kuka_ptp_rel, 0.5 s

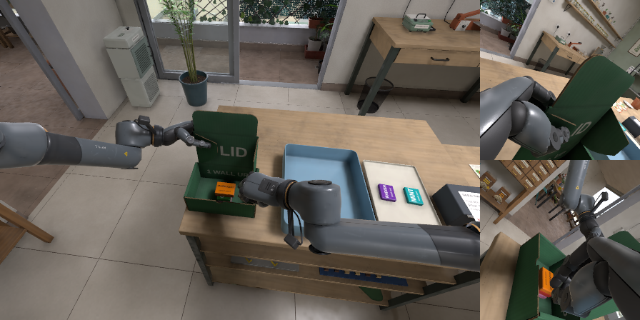R joints 36 67 -75 133 3 -31 41, 446 -27 916, 36 14 -92, 41 86 29, 0, tips 15 41 121, 24 54 125, 6 53 124, -13 52 121. L joints 80 54 -124 76 44 51 118, 615 98 960, -38 -86 -35, -92 39 4, 5, tips 17 -41 121, 25 -63 124, 6 -61 122, -14 -60 121. Torso joints 684. Base. Head 0 49. Camera 127 0 1437, 66 0 -75, 0 -100 0

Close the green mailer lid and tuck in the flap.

R: PTP_REL {A1 15.30, A2 15.18, A3 -14.90, A4 -5.33, A5 13.40, A6 35.72, A7 -5.33}
R: SET_thumb({thumb_x 1.0, thumb_y 2.9, thumb_z 0.9})
R: SET_index({index_x 0.1, index_y -1.6, index_z 0.6})
R: SET_middle({middle_x 0.0, middle_y -1.6, middle_z 1.0})
L: GRIP(0.0)
L: SET_thumb({thumb_x -1.3, thumb_y 1.1, thumb_z 1.1})
L: SET_index({index_x -0.1, index_y 0.9, index_z -0.2})
L: SET_middle({middle_x 0.0, middle_y 1.0, middle_z -0.1})
